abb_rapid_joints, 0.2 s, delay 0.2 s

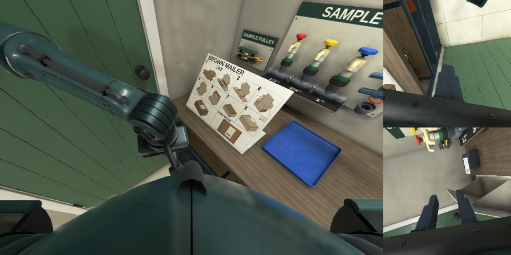R joints 113 113 -104 103 -37 42 29, 429 -499 1121, 87 44 -21, -19 -10 -98, 32. L joints 111 23 -108 136 86 -77 125, 300 71 962, 22 5 -97, -24 97 0, 0. Torso joints 390. Base. Head 0 50. Camera 106 0 1314, 64 0 -77, 0 -100 0
T_ROB_R: MoveAbsJ [113.4,112.8,-104.3,102.6,-37.2,42.1,28.8], vmax, fine, tool0;
T_ROB_R: g_MoveTo 31.5;
T_ROB_L: MoveAbsJ [110.9,23.5,-107.7,136.2,85.9,-77.4,125.3], vmax, fine, tool0;
T_ROB_L: g_MoveTo 0.0;
Set_torso [390.2];
Set_base [0.0,0.0,0.0];
Set_head [0.0,49.9];

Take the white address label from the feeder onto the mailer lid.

T_ROB_R: MoveAbsJ [113.4,112.8,-104.2,102.7,-37.2,42.1,28.9], vmax, fine, tool0;
T_ROB_L: MoveAbsJ [110.9,23.5,-107.7,136.3,85.9,-77.4,125.4], vmax, fine, tool0;
Set_base [26.1,16.8,6.3];
